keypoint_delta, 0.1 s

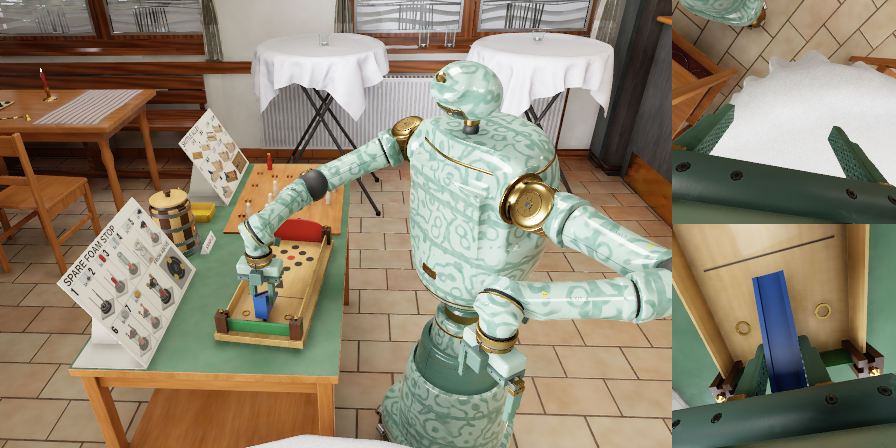R -207 848 1057, 0 100 0, 99 0 -15, 34. L 264 743 651, 0 100 0, 45 0 -89, 110. Base. Camera 942, -1 51 86, 100 2 0

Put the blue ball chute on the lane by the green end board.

R500504500533501495467501505 L500500500 B500500500
